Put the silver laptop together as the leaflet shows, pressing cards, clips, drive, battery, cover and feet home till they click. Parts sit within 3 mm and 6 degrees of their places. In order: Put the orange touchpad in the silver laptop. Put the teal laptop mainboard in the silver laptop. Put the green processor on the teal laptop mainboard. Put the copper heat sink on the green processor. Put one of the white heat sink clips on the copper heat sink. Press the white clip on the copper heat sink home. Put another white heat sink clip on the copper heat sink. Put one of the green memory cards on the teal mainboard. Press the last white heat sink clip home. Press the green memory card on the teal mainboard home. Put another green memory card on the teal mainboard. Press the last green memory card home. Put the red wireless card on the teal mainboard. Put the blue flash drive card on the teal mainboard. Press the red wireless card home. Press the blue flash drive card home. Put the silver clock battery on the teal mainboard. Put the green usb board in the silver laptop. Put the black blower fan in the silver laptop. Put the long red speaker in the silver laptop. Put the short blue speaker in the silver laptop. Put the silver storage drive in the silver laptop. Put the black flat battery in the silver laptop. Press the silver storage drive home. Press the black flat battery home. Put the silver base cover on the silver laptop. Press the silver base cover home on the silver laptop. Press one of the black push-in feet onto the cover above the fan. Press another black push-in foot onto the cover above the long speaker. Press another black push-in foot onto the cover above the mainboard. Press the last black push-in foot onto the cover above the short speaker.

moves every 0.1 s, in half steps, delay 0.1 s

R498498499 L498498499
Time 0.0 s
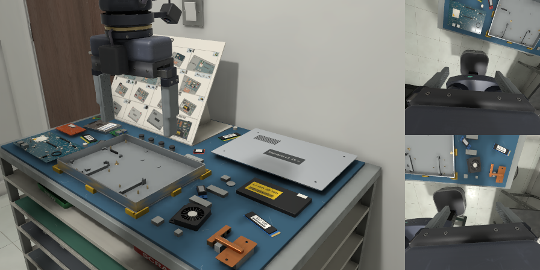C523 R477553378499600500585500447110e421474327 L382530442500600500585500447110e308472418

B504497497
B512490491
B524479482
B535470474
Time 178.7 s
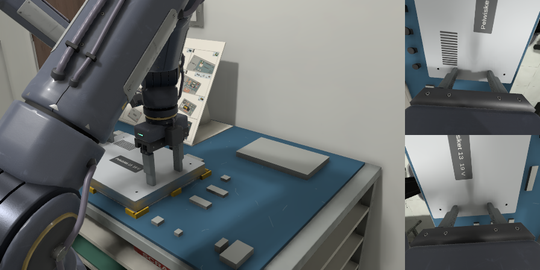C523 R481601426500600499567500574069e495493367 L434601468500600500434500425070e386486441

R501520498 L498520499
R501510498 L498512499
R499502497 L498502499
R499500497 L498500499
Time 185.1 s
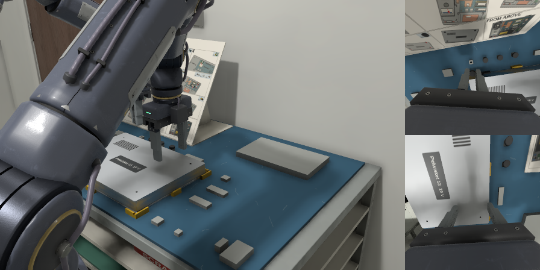C523 R483596444500600500567500574069e493500376 L455595493501600500555500416014e406496445

L468502448
L484502472
hold
hold
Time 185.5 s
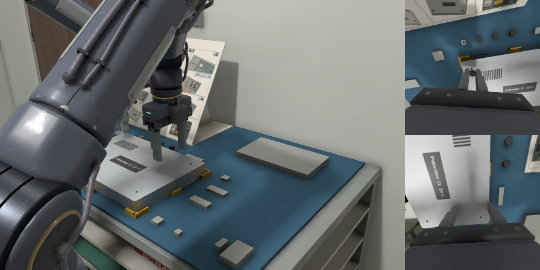C523 R483596444500600500567500574069e493500376 L448595482501600500555500416014e401489440

hold
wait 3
L500506500
L499514502
L499522502
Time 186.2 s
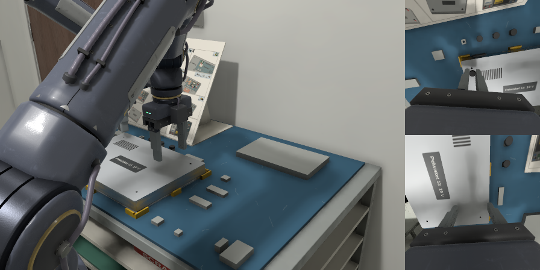C523 R483596444500600500567500574069e493500376 L448595482500600500555500416014e401489440

L500520500
L499516497
L499510497
hold
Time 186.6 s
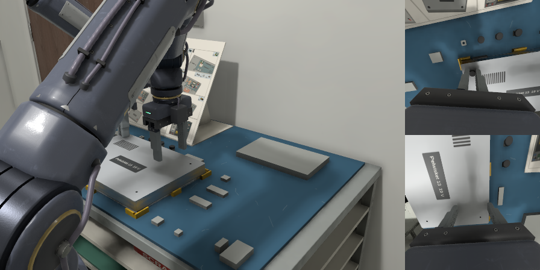C523 R483596445500600500567500574069e493500376 L448600483500600500555500416014e402491442

hold
L501508498
L501512498
L499518497
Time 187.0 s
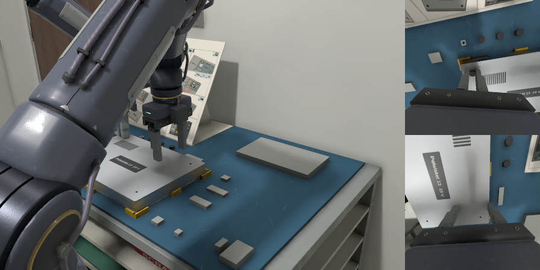C523 R483596444500600500567500574069e493500376 L448600483500600500555500416014e402491442

L499522497
L499522497
L499520497
L499508497
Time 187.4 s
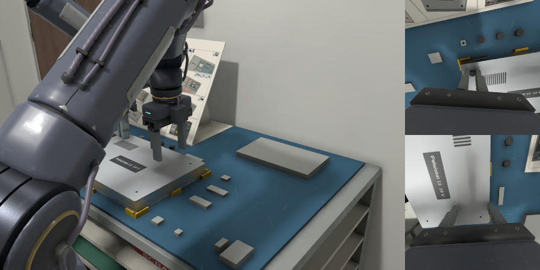C523 R483596444500600500567500574069e493500376 L448601483501600501555500416014e403492443

L499496497
L499494497
hold
hold
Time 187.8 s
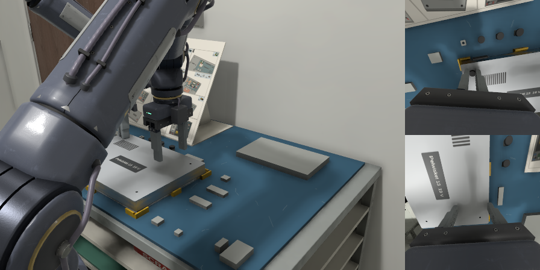C523 R483597445500600500567500574069e493500376 L448600483500600500555500416014e402491442

hold
hold
L499494497500500500510
L499494497500500500507
hold
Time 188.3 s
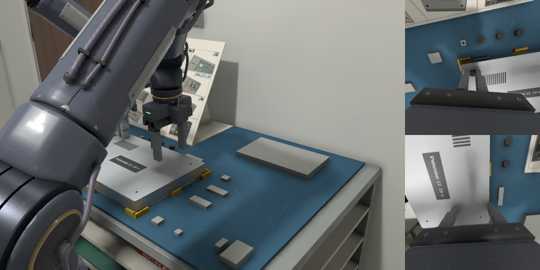C523 R483596445500600500567500574069e493500376 L448600483500600500555500416014e402491442

hold
hold
hold
hold
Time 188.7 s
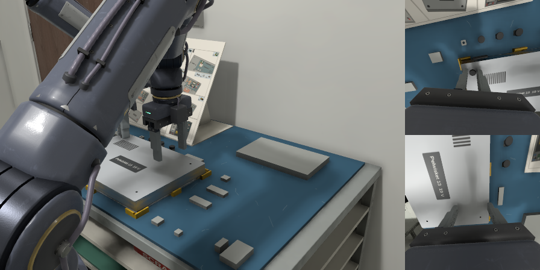C523 R483596444500600500567500574069e493500376 L448600483500600500555500416021e402491442

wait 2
L503484499
L510472501
L532472512
L556482522
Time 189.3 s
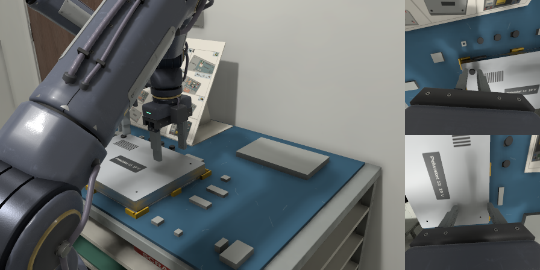C523 R483596444500600500567500574069e493500376 L449597483500600500555500416021e402490441

L575494530
L575502530502500501509
L554514521
L528518511500500500500
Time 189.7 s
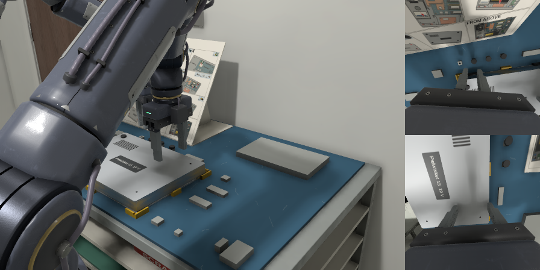C523 R483596445500600500567500574069e493500376 L463596489500600500555500416021e410497444

L508514502
hold
hold
hold
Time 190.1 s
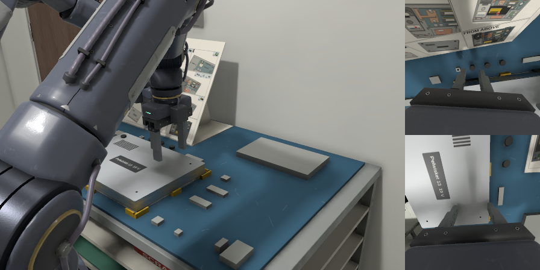C523 R483596444500600500567500574069e493500376 L465599490500600500555500416030e414500446

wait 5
L501506498
L501514498
L499522497
L499524497
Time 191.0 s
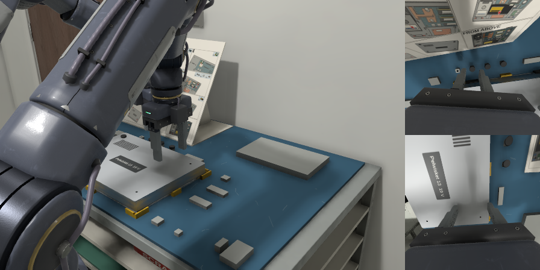C523 R483596444500600500567500574069e493500376 L466601490500600500555500416030e414501446

L498522499
L498518499
L499514497
hold
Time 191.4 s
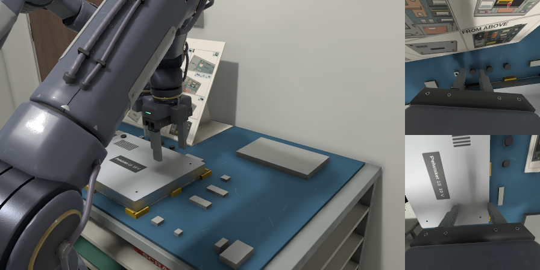C523 R483596444500600500567500574069e493500376 L465605490500600500555500416030e415503447

L501502498
hold
hold
hold
L499498497500500500470
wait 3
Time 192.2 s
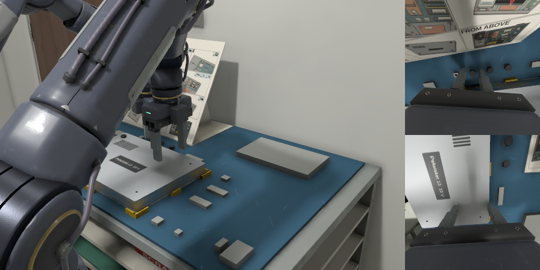C523 R483596444500600500567500574069e493500376 L465606490500600500555500416030e416504448

hold
hold
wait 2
L501480498
L499460497
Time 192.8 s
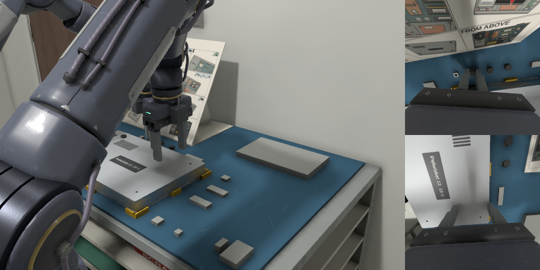C523 R483596444500600500567500574069e493500376 L465606490500600500555500416014e416504448

L496436492
L484426484
L459440464
R499498502500502500461 L432468441
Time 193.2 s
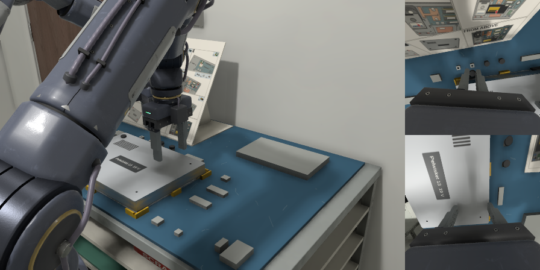C523 R483596444500600500567500574069e493500376 L464595489500600500555500416014e412498444

R497490518500514500500 L411488422
R495482542500530500500 L401496415
R492482579500556500500 L398500411
R491486608500576500500 L401504415
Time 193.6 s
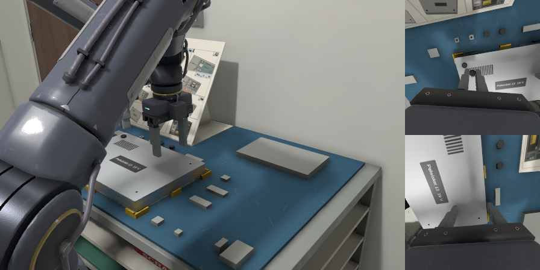C523 R482595449500600500574500567069e491501378 L448591475500600500555500416014e398485436

R491498610500578500500 L409510421
R492508600501570498500 L416512428
R493518575503554499500 L432512437
R495526542503532499500 L450510453
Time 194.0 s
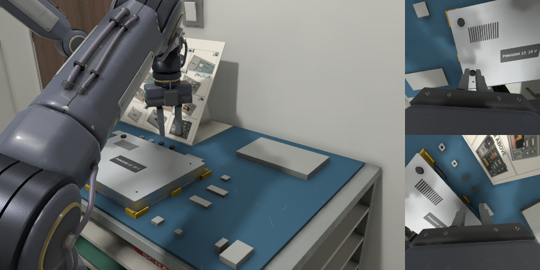C523 R481594470500600498598500521030e480517394 L428593460500600500555500416014e384477427

R501526517503514499500 L469506471
R501514504 L488502486
hold
hold
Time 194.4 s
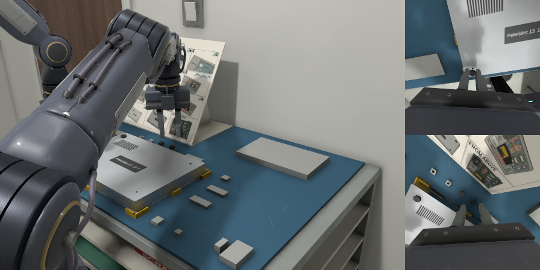C523 R480599477501600499600499506030e476526400 L421595453500600500555500416014e379476424

hold
L501498498
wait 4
R502508494 L501506496
R504516495499502502500 L499516496
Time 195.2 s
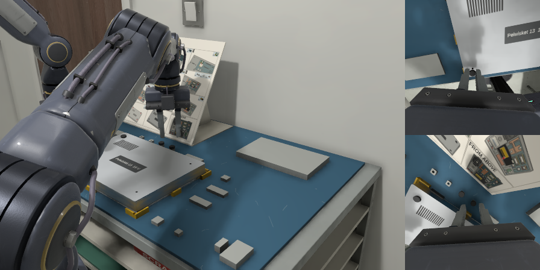C523 R480599477501600500600499506030e476526399 L421595453500600500555500416014e379476424

R504522493 L499522496
R504524495 L501520498
R502524494 L501516498
R501522496 L499510497
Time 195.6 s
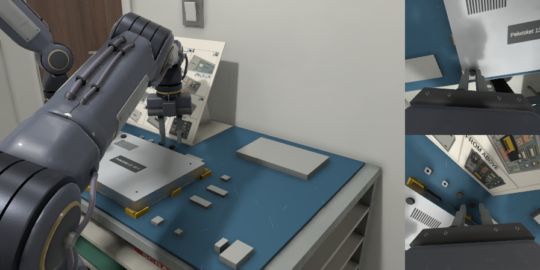C523 R481604476500600499600500505030e477527400 L421599453500600500555500416014e382477427

R501512496 L499504497
R501508496
hold
hold
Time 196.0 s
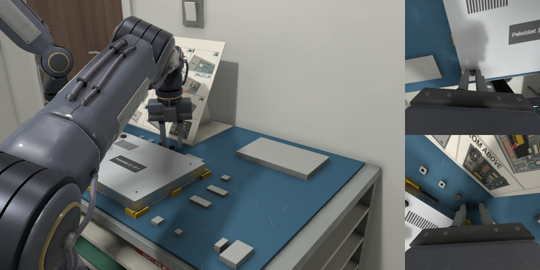C523 R481607476500600499600500505030e477529400 L421600453500600500555500416014e383477427

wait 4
R499496496
hold
hold
hold
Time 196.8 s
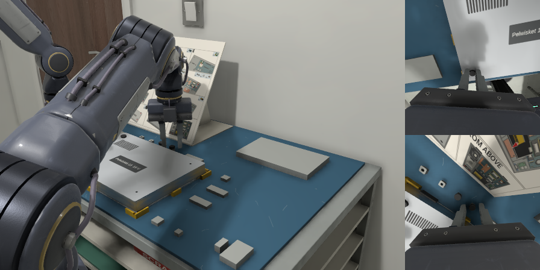C523 R481606476500600499600500505030e477528400 L421600453500600500555500416014e383477427

R501498498502500501469 L501506498
L501512498
L501518498
L499522497
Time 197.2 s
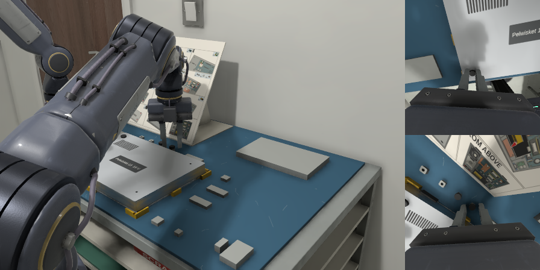C523 R481606476500600500600500505022e478528400 L421600453500600500555500416014e384477427

L499522497
L499520497
L499508497
L499496497
L499494497
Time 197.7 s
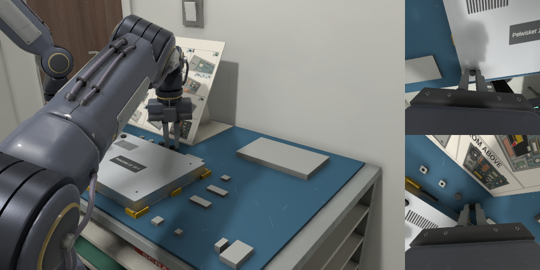C523 R481606476500600500600500505014e477528400 L421600453500600500555500416014e384478428

hold
hold
L499494496502502501510
L499494496502502501507
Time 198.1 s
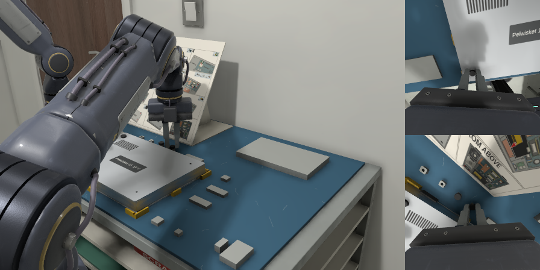C523 R481606476499600500600501505014e478528400 L421600453500600500555500416014e383477427

L499494497500500500500
L501494498
hold
hold
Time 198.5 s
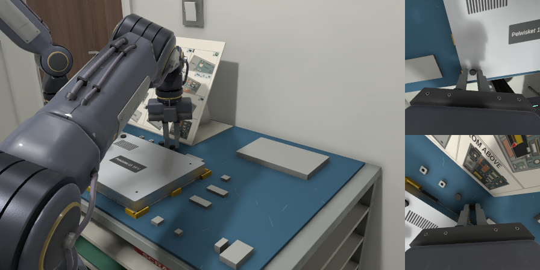C523 R481606476500600500600500505014e478528400 L421599453500600500555500416021e383477427

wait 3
R499486497
R499468497 L501496498
R502442494 L503484499
R504430487 L510470503
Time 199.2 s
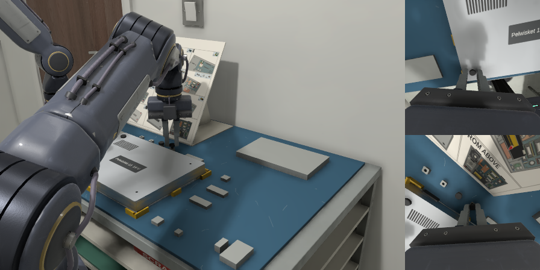C523 R481604476500600500600500506014e477527399 L421599453500600500555500416021e383477427

R514442462 L533464516
R525466432 L561466534500500500509
R540488406e557420432 L588480548
R545496390 L604492557
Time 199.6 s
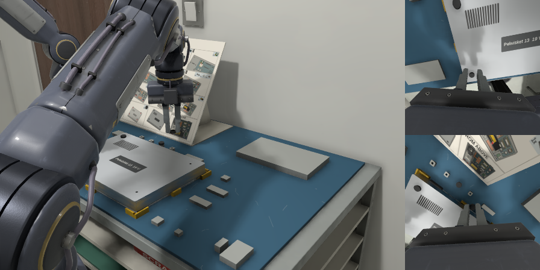C523 R484593469500600500600500505014e481514393 L427593457500600500555500416021e383477426

R544504386 L609498561
R540508393497500501500 L610498564
R527512420 L608500563
R518510449 L610502564
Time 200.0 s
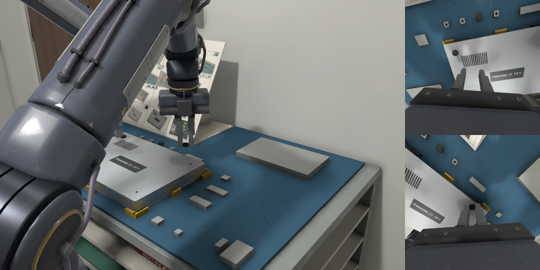C523 R492593448500600500600500505014e491500376 L449592469500600500555500416030e399484434

R508506475 L599512558
L583520549
L551526531
L525526514
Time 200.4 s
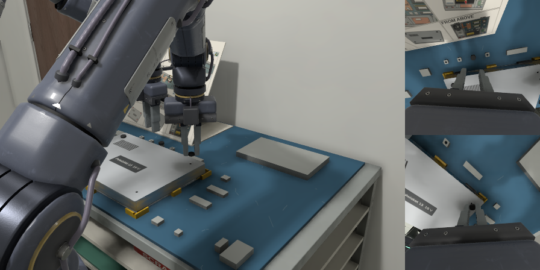C523 R495595441499600500600501505014e493497372 L468594480499600499555500416030e415497441

L507516504
hold
hold
hold
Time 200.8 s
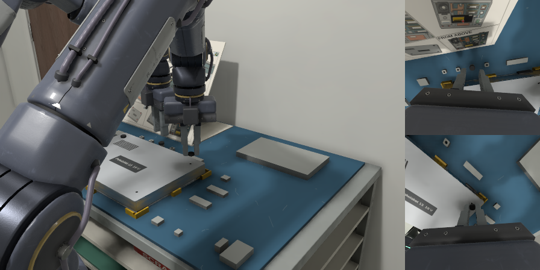C523 R495595441499600499600501505014e493497372 L473598483500600500555500416030e418501443

hold
hold
R498500499
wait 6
R497506495500502500500 L499508497
R496514492 L499516497
